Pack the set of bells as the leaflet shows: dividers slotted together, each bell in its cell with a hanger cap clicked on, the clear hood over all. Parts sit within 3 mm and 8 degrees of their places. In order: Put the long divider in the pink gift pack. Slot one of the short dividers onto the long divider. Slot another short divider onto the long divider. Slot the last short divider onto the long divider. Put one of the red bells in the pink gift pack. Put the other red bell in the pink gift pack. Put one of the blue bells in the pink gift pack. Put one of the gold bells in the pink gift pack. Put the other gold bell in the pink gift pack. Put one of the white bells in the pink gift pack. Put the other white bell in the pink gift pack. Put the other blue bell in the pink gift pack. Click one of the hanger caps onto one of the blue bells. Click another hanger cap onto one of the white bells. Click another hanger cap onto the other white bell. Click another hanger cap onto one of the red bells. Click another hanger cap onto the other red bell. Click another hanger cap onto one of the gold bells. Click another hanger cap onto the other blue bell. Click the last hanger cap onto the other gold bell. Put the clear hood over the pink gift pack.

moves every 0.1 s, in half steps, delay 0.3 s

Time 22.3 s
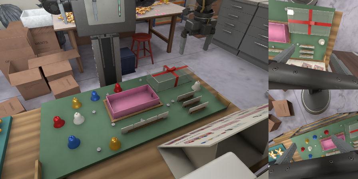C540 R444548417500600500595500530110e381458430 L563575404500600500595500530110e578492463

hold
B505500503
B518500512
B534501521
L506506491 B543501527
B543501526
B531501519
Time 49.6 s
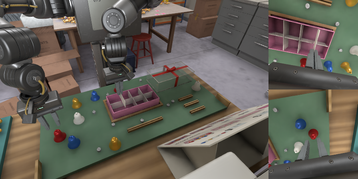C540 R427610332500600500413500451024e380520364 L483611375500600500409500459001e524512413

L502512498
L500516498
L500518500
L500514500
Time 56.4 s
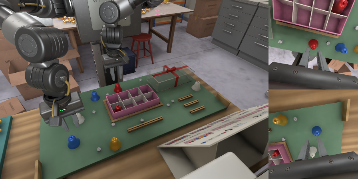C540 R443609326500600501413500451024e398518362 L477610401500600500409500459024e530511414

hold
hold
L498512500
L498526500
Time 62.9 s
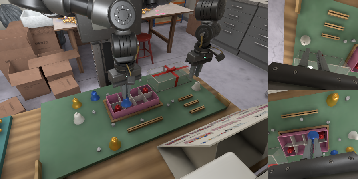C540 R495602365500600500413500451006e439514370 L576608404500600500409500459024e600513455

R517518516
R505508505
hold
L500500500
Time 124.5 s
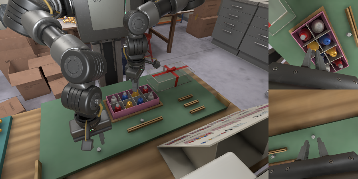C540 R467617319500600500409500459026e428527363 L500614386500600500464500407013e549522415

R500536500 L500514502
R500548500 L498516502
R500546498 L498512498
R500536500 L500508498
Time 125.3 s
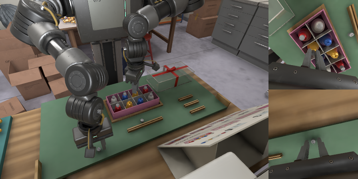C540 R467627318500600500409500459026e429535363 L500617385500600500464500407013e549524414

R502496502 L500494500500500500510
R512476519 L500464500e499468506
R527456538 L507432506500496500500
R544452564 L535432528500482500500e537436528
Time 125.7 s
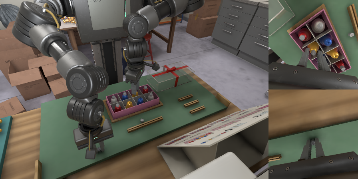C540 R467628318500600500409500459013e430535363 L500617386500600500464500407033e549524414

R558464586 L567454553500468500500e567444541
R567472598 L590478566500458500500
R571476599 L596486569500456500500
R569476598 L594490571502456500500
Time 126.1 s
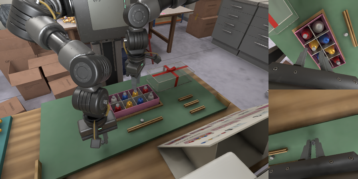C540 R473621327500600499409500459013e428528363 L504606389500600500471500404036e555513419

R567476598 L594490571502456500500
R567474600 L594490571502456500500e592492570
R567476598 L594490571500456500500
R566478593e555480528 L590490568500458500500
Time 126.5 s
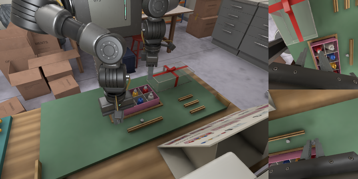C540 R487616346500600500409500459013e434524366 L522603402500600500500500400036e575511430

R560482586e557476532 L581492562500462498500e568486577
R547492569e547484528 L565500550502468498500e544480562
R531504549 L546508536502476498500e530490543
R515508526 L525508519502486500500e517500524
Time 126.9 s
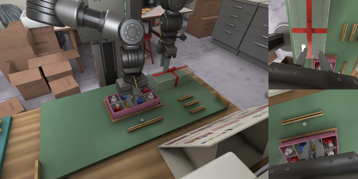C540 R500612364500600499409500459013e444520371 L540601415499600499529499404036e591509445

R507506508
hold
R500500500 L498500500
hold
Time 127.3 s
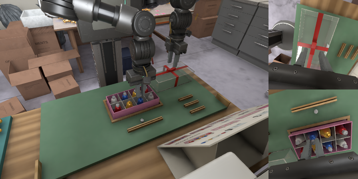C540 R506612373500600500409500459013e449520373 L548602422500600500542500409036e595508452

hold
R500508500 L500500500
R500516500
R500522500
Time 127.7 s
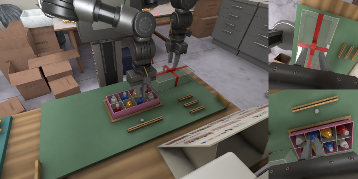C540 R506612373500600500409500459013e449520373 L548602422500600500542500409036e595508451

R500522500
hold
hold
hold
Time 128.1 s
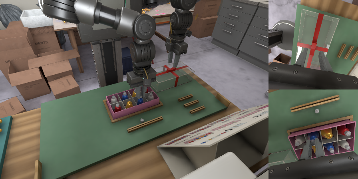C540 R506615373500600500409500459013e449522373 L548603422500600500542500409036e595508451

hold
R498506500
R498514500
R500516500
R500516500
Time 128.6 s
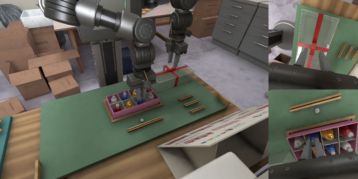C540 R506616373500600500409500459013e449523373 L548603422500600500542500409036e595508451

hold
R500510500
R500494500
R498480500
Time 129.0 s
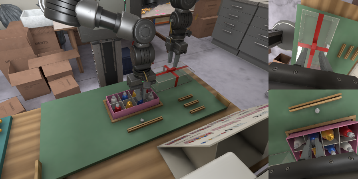C540 R506617373500600500409500459013e450524373 L548602422500600500542500409036e595508451

R500478500
R500484502
hold
hold
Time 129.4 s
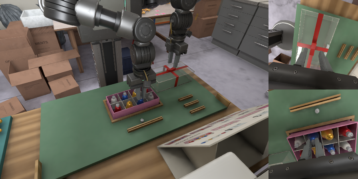C540 R506614373500600500409500459013e449522373 L548603422500600500542500409036e595508451

hold
R498508500
R498516502
R498518502
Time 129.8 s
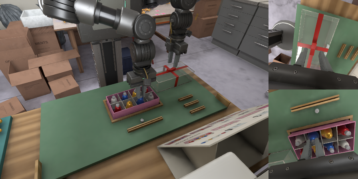C540 R506614373500600500409500459013e449522373 L548603422500600500542500409036e595508451

R500512500
hold
R500502500500500500513
hold
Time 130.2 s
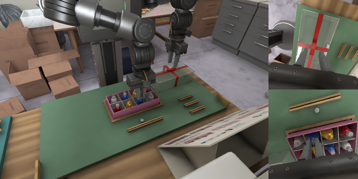C540 R506617373500600500409500459013e449524373 L548603422500600500542500409036e595508451

hold
hold
R500494500
R500462500
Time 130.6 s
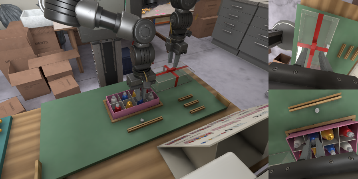C540 R506617373500600500409500459026e449524373 L548603422500600500542500409036e595508451

R499434494
R502450462
R503492427
R505528407
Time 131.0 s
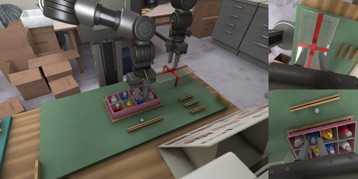C540 R506611373500600500409500459026e448520373 L548603422500600500542500409036e595508451

R507540407
R505542426
R505536448
R501522474
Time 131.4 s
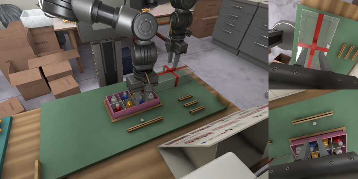C540 R507612358500600501409500459026e451522374 L548603422500600500542500409036e595508451

hold
R500502498
hold
hold
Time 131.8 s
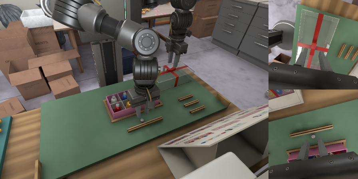C540 R507617351500600500409500459026e454527375 L548603422500600500542500409036e595508451

R500518500
R500534500
R500548500
R500546498
R500534500
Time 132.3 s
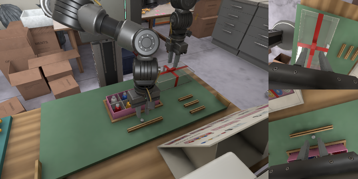C540 R507619351500600500409500459026e454529375 L548602422500600500542500409036e595508451

R500520502
R500508500
hold
hold
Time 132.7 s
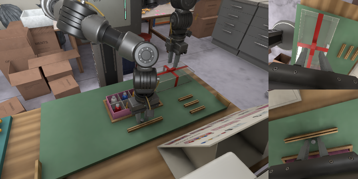C540 R507627350500600500409500459026e455534375 L548603422500600500542500409036e595508451

R500500502500500500474
hold
hold
hold
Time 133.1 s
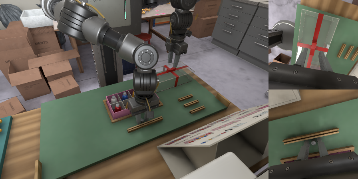C540 R507628350500600500409500459026e455535375 L548603422500600500542500409036e595508451

R498496502
R492474509
R484450519
R468436538e450440477
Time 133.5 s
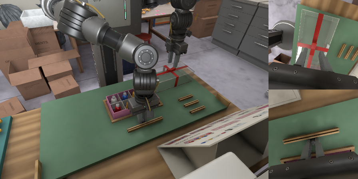C540 R507628351500600500409500459013e455535375 L548603422500600500542500409036e595508451

R453440558e440440475
R449448561e439450477
R454458556e448460483
R464474546
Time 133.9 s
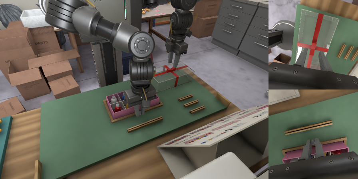C540 R502618357500600499409500459013e446525371 L548603422500600500542500409036e595508452

R474490535
R485500521
hold
hold
